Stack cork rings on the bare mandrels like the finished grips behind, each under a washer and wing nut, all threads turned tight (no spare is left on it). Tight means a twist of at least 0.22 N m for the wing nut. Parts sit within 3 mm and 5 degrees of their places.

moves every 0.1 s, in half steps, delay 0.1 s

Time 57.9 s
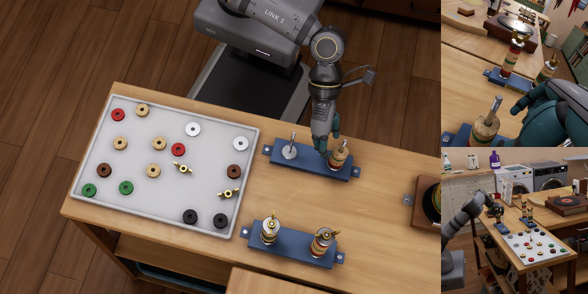C566 R550749363532593481451499413025t513513604i513565605m506537562e483701444

R388474527502520500500e441488562
R378486524502524500500e440494564
R375498522502526500500e444496564
R373508520500526500500e447502562
R373516516500524500500e451506559
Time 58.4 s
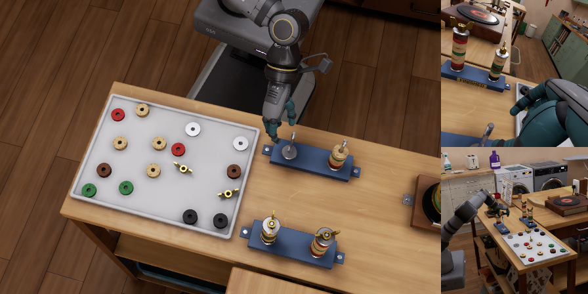C566 R520746369528593475435500424024t513514604i513564605m506537562e470700458

R376522514500524500500e457510556
R378528512502524500500e464512550
R378532510502524500500e468514547
R378536510502524500500e471514543
R378540508500524500500e474516537
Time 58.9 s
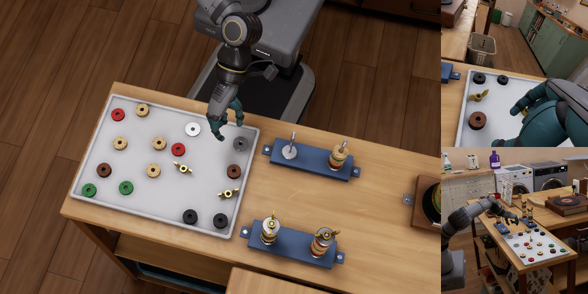C566 R495752371524593472423501436024t513514604i513564605m506537562e461703470

R380542508500524500500e476516533
R382546507500524500500e479518528
R386548507500524502500e481518522
R399546507500520502500e484520516
R413540504500514502500
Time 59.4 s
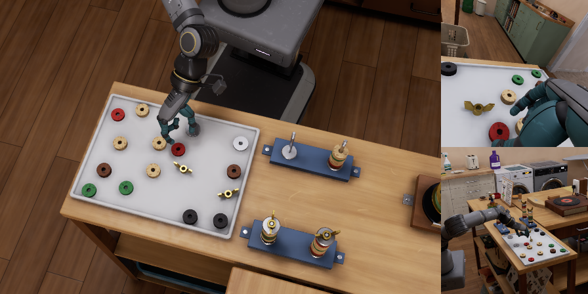C566 R469763373518593468413500451024t513514604i513564605m506537562e456707476

R435532503500508500500
R455522503
R476512501500502500500
hold
hold
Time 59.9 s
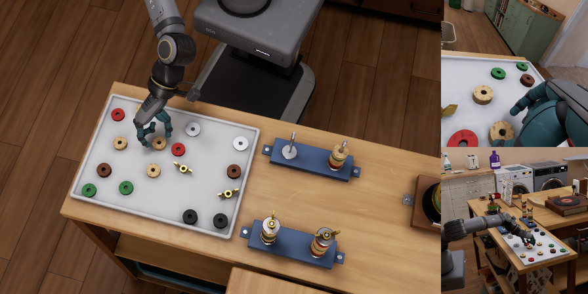C566 R459767374517593467411500454024t513514604i513564605m506537562e455709478

hold
hold
hold
R502498500
hold
R502500500
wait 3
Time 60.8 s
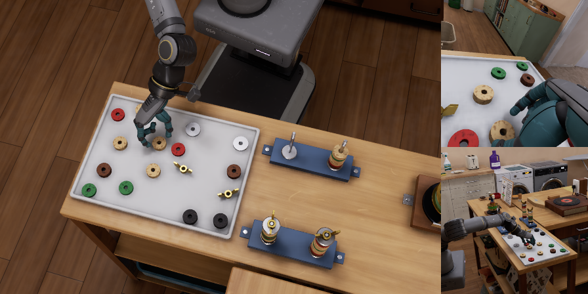C566 R460768374517593467411500454024t513514604i513564605m506537562e455709478

R500512500t500503500i500497500
R498524500i500496500
R498528500t500501500i500498500
R498520502t500504500i500496500
Rt500502500
Rt500505500i500494499m500500498
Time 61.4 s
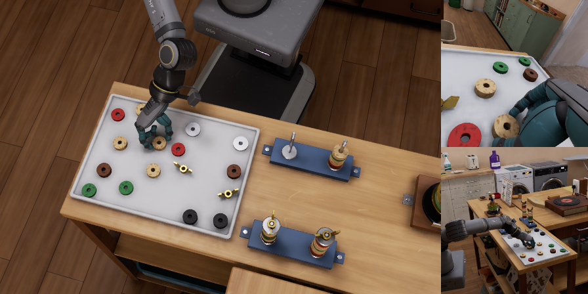C566 R460772374517593467411500454019t513517604i513560605m506537562e454710477

R500500500t500499500i500499500m499500500
Rt500504499i500496499
Rt500505499i501495499m500500498
hold
R502490498
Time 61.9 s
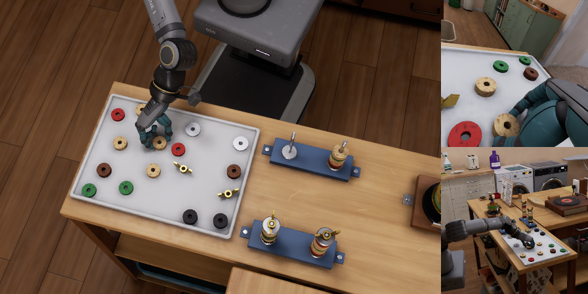C566 R460772374517593467411500454017t513518604i513558605m505537560e454710477

R510480499i500495499m500500497
R531462495
R553448494m500500497e515480488
R580438489e523474476
R600436487e528472465
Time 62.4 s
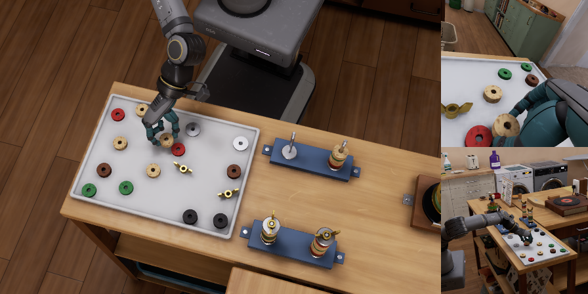C566 R468763373517593467411500454017t513518604i513558605m505537556e457707475

R614438485e537468456
R620442486e542468448
R623446484e549470445
R623448484500498500500e551474443
R623452484500488500500e548482449
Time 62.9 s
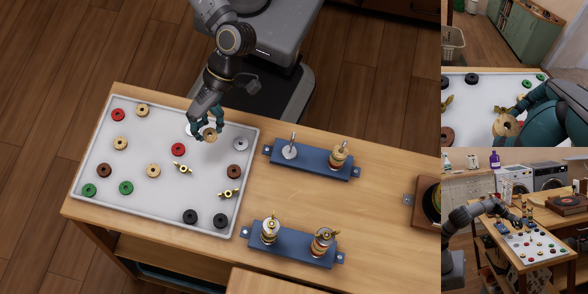C566 R495750369517593467411500454017t513518604i513558605m505537556e467700464

R623454484500476500500e541490454
R623458482500464500500e535496458
R623460482500458500500e533500457
R623462482500454500500e533504457
R625464482500454498500e537506454
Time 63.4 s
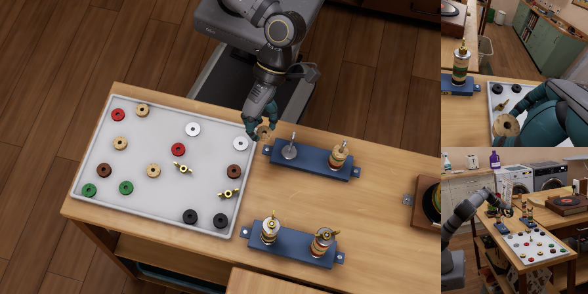C566 R524741365524593473426500433017t513518604i513558605m505537556e475698454

R627468482500454498500e542510452
R625472482500456498500e548512449
R615480483498462500500e550512453
R600488485498470500500e549512457
R578496491
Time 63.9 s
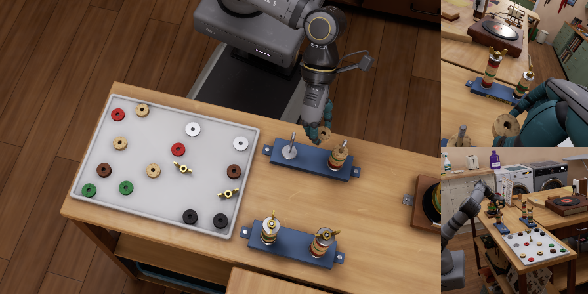C566 R553735361532593483452500412017t513518604i513558605m505537556e486701443

R555500494500492498500
R529502497
R510500497
hold
R498498500498500500500
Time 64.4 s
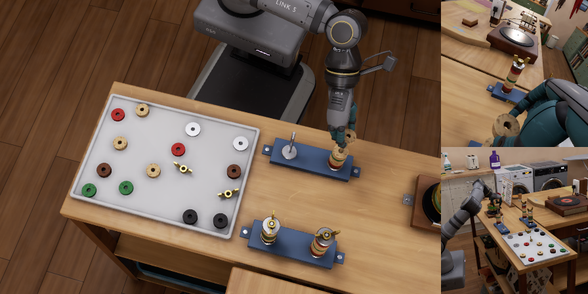C566 R559736360533593483454500411017t513518604i513558605m505537556e491702440

hold
hold
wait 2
R496500502
hold
R496498502
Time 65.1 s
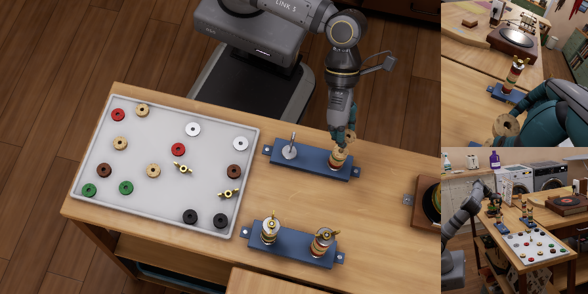C566 R559736360533593483454500411017t513518604i513558605m505537556e491701440

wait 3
R498504500
R498510498
R498518498500500498500
R498526500
R498548500
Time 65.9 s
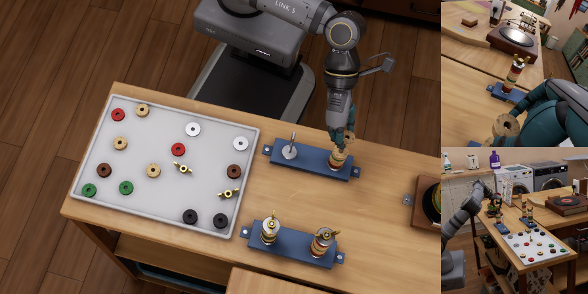C566 R559738360533593483454500411017t513518604i513558605m505537556e490702440

R498566502t500504500i500497500e491518489
R498564500t500501500i500499500e491520489
R498548500t500499500i500501500e493516491
R498526500t500498500i500501500
R498510502t500498500i500502500
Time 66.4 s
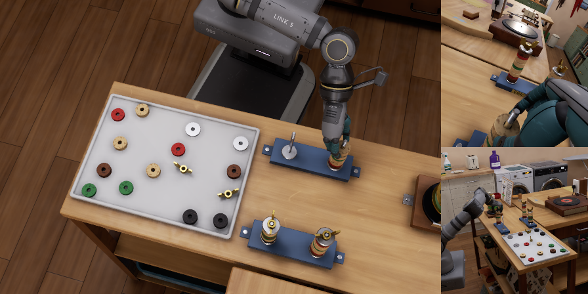C566 R559751360533593483454500411019t513517604i512560605m505537556e489705438

Rt500497500i500502500
Rt500496500i500504500
Rt500497500i500504500m500500503
Ri500504500m500500505
R496496504m500500505
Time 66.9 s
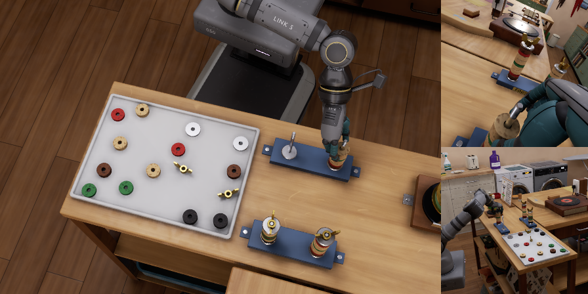C566 R559751360533593483454500411024t512513604i512564605m505536557e488705438

R485488512
R467482522500502500500m500500502
R442476528500508500500
R418476527500514500500t500501500i500499500e450482547
R395478522500522500500e444486552
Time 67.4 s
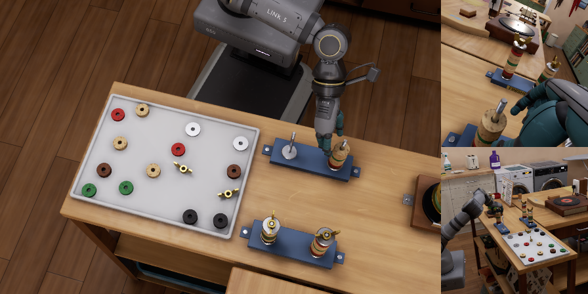C566 R552748364533593481451500413025t512513604i512565605m505536562e482702444

R379484518502528500500e443488556
R371492515502530502500e449490559
R372500514502532502500e453494557
R370506509500532502500e458500554
R372512508500532500500e460502550
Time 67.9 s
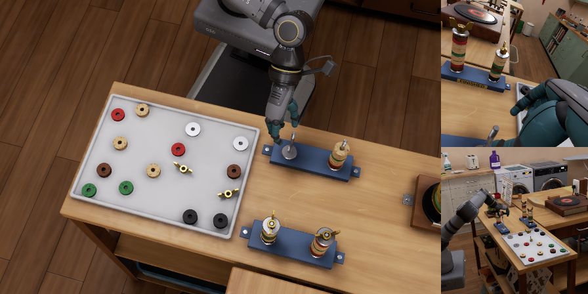C566 R525746368528593475434500425024t512514604i512565605m505536562e471700457

R373520506500530500500e465506544
R375526506500530500500e469508541
R377536504500528502500e472512537
R379544504502524502500e472516533
R381554504e468522535
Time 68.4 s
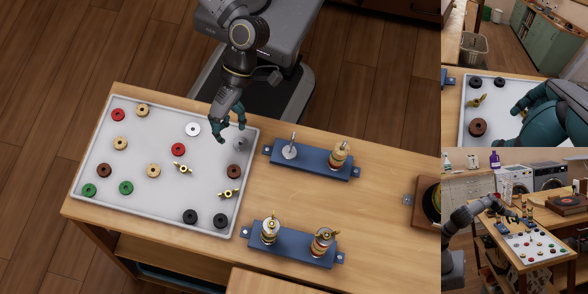C566 R493752369521593469417500444024t512514604i512565605m505536562e463702467

R389558505500506500500e466528534
R403560507e466530530
R423556505
R443548504
R463536504
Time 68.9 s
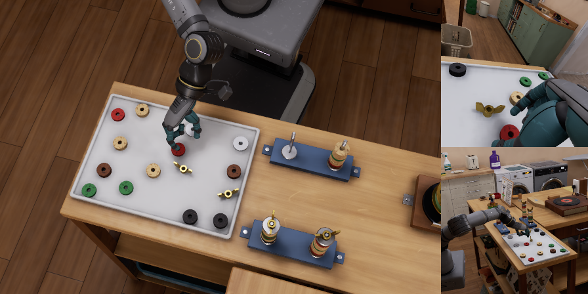C566 R474764370520593469416500446024t512514604i512565605m505536562e456708473

R480518502
hold
R498500500
hold
hold
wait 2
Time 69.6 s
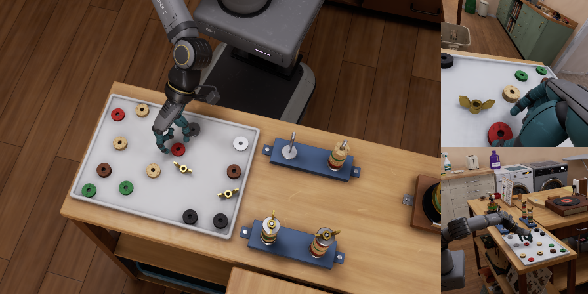C566 R470768370520593469416500446024t512514604i512565605m505536562e456709474

R500500500
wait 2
R502514500t500504500i500496500
R502526500i501496500
R502528500t500502500i500498500
R500520500i500499500
Rt500504499i500495499m500500499
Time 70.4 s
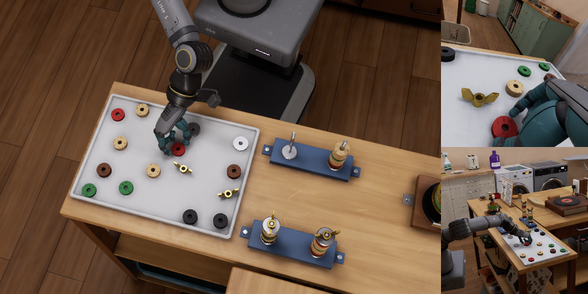C566 R471772370520593469416500446020t513517604i513562605m505536562e455710472

Rt500501500i500498500m500500501
R498502500502502500500t500501500i500498500m500500501
Rt500505499i500496499m500500499
Rm500500497
R498502500500500500500t500506499i500495499
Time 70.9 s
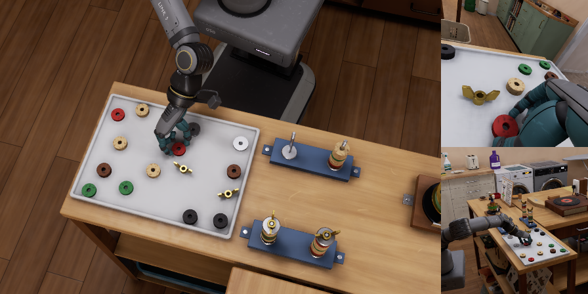C566 R471772370520593469415500447018t513517604i513559605m505536561e455710472

Rm500500497
R498500500m500500497
R502492500
R506482499m500500498
R525464497t500504500i501497500m500501499
R543450495e513484491
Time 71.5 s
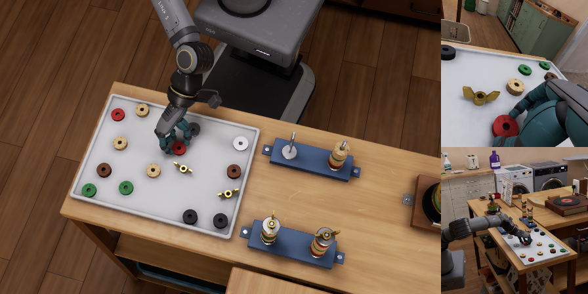C566 R472770370520593469415500447017t513518604i512559605m505536557e456709472

R567440494e520478480
R588436490e527474471
R600438489500496500500e534472464
R606442488500492500500e537476462
R606444488500484500500e534482464
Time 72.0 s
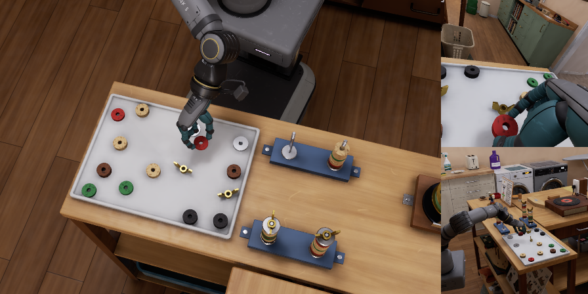C566 R489757368520593469416500446017t513518604i513559605m505537557e462704466

R608448488500478500500e530486463
R608452488500474500500e530490463
R610454486500472500500e533492461
R610456486500472498500e535494460
R612458487500470498500e539494458
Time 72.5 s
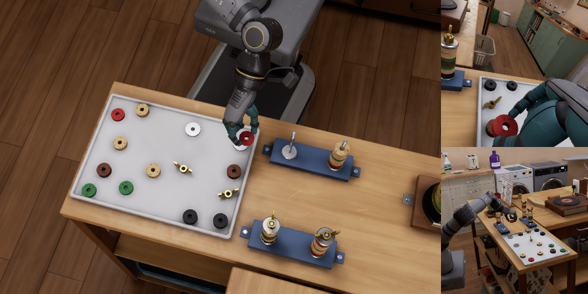C566 R514746365525593473427500432017t513518604i513559605m505537557e470701457

R612460487500470500500e543496457
R612464487500470500500t500505499i500495499e547498455
R614468487498472500500t501506499e550502453
R612472487498472498500i501494499
R604480488500478498500i501494499
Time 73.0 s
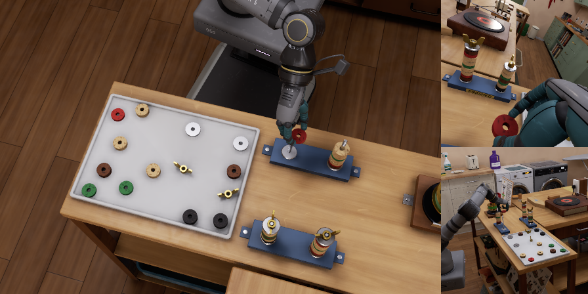C566 R540738362530593480444500417017t513519604i513559605m505537557e481701446

R592488490500482498500m500500499
R571496492
R549500496
R525500497t500505499i500495499
R508500499t500504499i500496499m500500501
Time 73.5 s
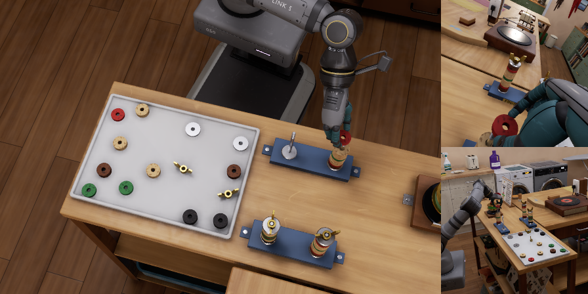C566 R558736361532593483453500412017t513519604i513559605m505537556e491701440

hold
hold
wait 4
R496498502
hold
hold
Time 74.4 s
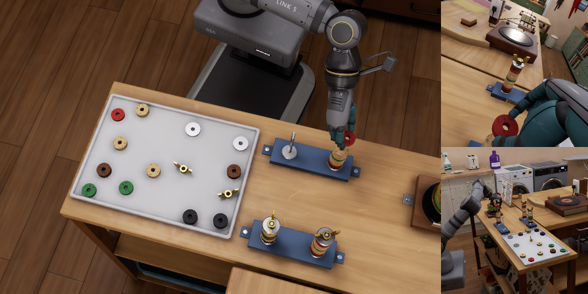C566 R559736360533593483453500412017t513518604i513559605m505537557e491701440

hold
R498504500e499508494
R500508498
R500516498
R498524500
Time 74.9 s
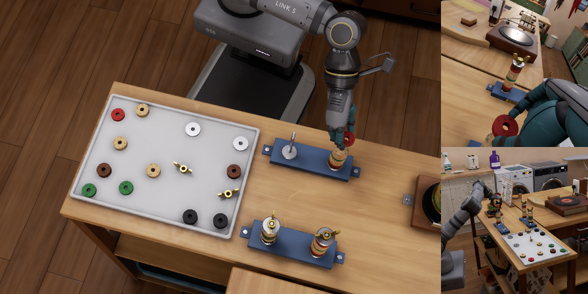C566 R559738360533593483453500412017t513518604i513559605m505537557e491702440

R498538502
R498550502t500503500i500497500
R498546500t500501500i500499500
R498534500t500499500i500501500
R498516500t500499500i500501500
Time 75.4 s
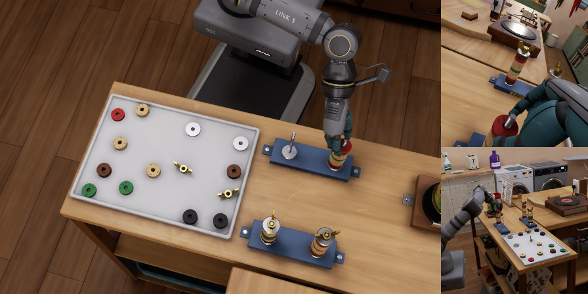C566 R559747360533593483453500412018t513518604i512560605m505537557e490704439

Rt500498500i500502500
R498500502t500497500i500503500
Rt500496500i500504500
Rt500497500i500504500m500500502
Rm500499504
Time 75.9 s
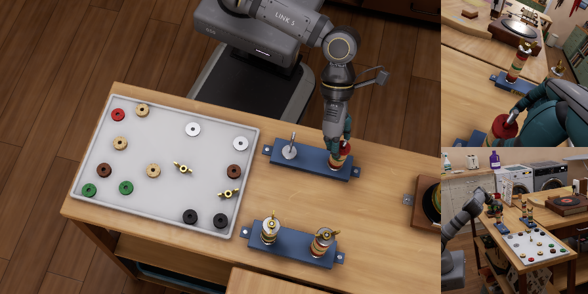C566 R559748360533593483453500412024t512514604i512564605m505537557e489704439

R494498501m500499504
R479492510m500500504e481500508
R462486518
R439480525500502500500
R420476527500506500500t500501500i500499500
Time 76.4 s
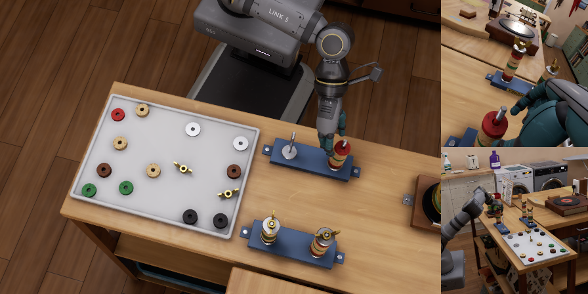C566 R553746363533593483453500412025t512513604i512565605m505537562e484703442

R399474525500512500500e439488555
R385478517500514500500e437496555
R379490500500516502500e442506548
R381508482500516502500
R389532469500516500500
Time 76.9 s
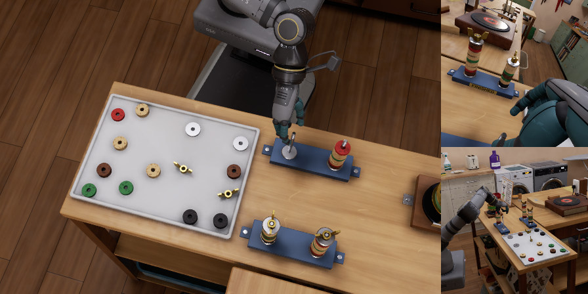C566 R528743365530593479444499417024t512514604i512564605m505537562e471702454

R396554462500516500500
R408574463500516500500
R417584468500514500500e477532493
R432584478500512500500e477534493
R445576486500508500500
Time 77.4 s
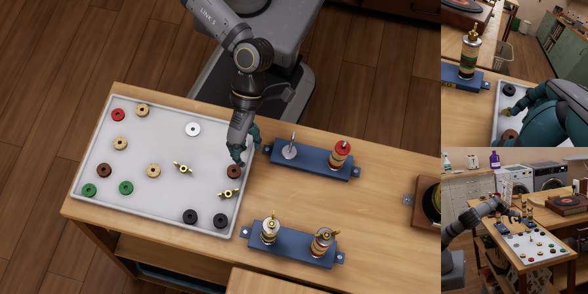C566 R508759357528593476435500424024t512514604i512564605m505537562e465708454

R460560493
R472542497
R484522498500502500500
hold
hold
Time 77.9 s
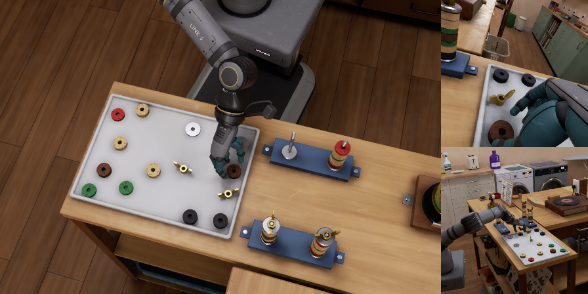C566 R502768356527593475433500426024t512514604i512564605m505537562e463711454

hold
R500512502t500503500i500497500
R502524502i501496500
R502526500t500502500i500498500
R500516500i500499500
R500508500t500504499i500495499m500500499
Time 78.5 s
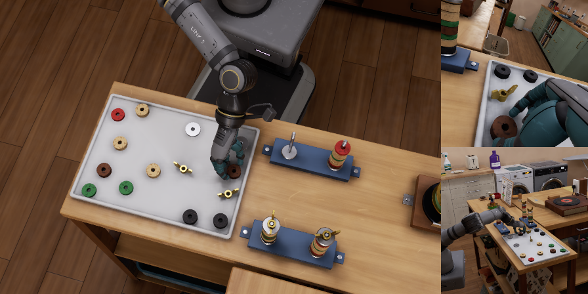C566 R502772356527593475433500426020t513516604i513562605m505537562e463712453

Rt500501500i500497500m500499500
R500500500t500501500
Rt500504499i500495499m500500499
Rm500500497
Rt501506499i501495499
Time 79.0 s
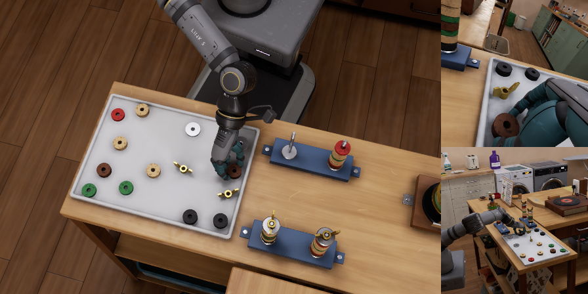C566 R502772356527593475433500426017t513518604i513559605m506536561e463712453

R502490500m500500497
R508476501m500500497
R520454502500498502500t500505500e508488501
R534434504500494500500m500500498
R552412504500486500500
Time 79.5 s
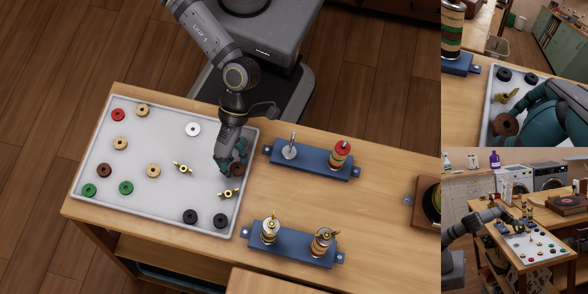C566 R506765357527593475434500425017t513518604i513559605m506536557e464710453

R570402504500480500500
R584402506500476500500e528478487
R594408507500476500500e533482480
R602418508500476500500e537484474
R612428509500476500500e546484469
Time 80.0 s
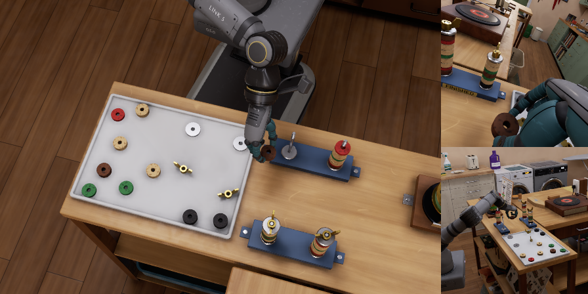C566 R525744358531593480448499415017t513518605i513559605m506536556e471705451

R618442509500474500500e552488464
R620456508500476500500e557492462
R614472509500478498500e556496464
R602486508500484498500e552498468
R578498507e543500475
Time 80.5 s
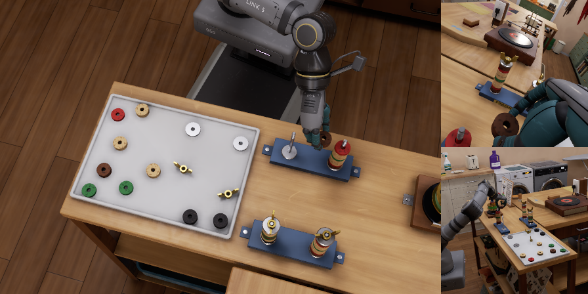C566 R551735360534593487463500407017t513518605i513559605m506536556e483703442

R556502504498496500500
R530504503
hold
hold
hold
